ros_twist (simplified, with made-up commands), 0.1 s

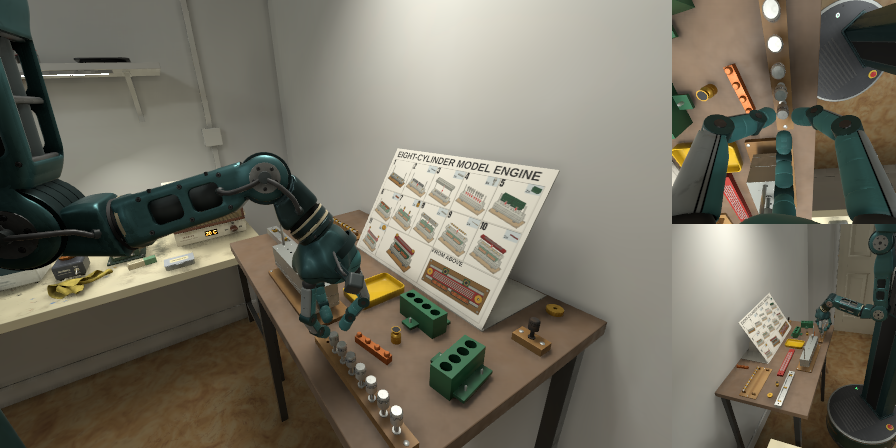R 236 -239 76, 0 0 -100, -28 96 0, 21, tips 0 -19 152, 16 9 152, -16 9 152. Base. Camera -116 -415 395, 85 38 -37, 38 -92 -7

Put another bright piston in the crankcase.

twist: {linear: {x: 0.000, y: 0.000, z: -0.059}, angular: {x: 0.00, y: 0.00, z: 0.00}}
gripper: {position: 0.025}
thumb: {thumb_x: 0.000, thumb_y: 0.000, thumb_z: 0.000}
index: {index_x: 0.000, index_y: 0.000, index_z: 0.000}
middle: {middle_x: 0.000, middle_y: 0.000, middle_z: 0.000}
cmd_vel: {linear: {x: 0.000, y: 0.000}, angular: {z: 0.00}}
